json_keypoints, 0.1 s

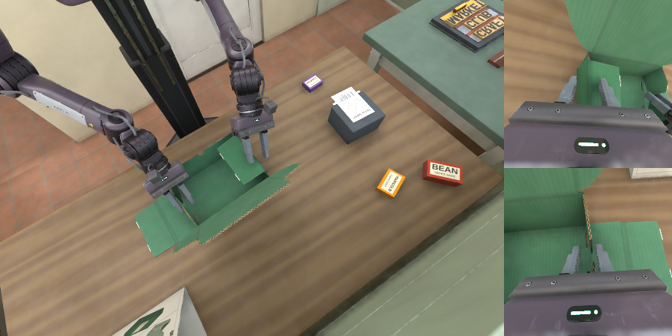R 473 -147 39, 66 2 -75, 4 -100 0, 28. L 485 100 88, 61 -28 -74, -4 -95 32, 41. Base. Camera 786 -39 732, -39 15 -91, 54 84 -9
{"right": {"points": [394.2, -150.2, 129.6, 472.2, -123.3, 39.2, 474.1, -171.5, 39.4]}, "left": {"points": [412.6, 133.7, 177.1, 484.2, 71.6, 97.5, 486.5, 128.8, 77.9]}, "base": [0.0, 0.0, 0.000]}

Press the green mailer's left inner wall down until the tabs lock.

{"right": {"points": [394.8, -150.3, 129.0, 472.9, -125.6, 38.5, 474.6, -169.8, 38.8]}, "left": {"points": [412.7, 133.9, 169.9, 482.7, 73.7, 87.6, 484.6, 130.5, 69.3]}, "base": [0.1, -0.2, 0.000]}
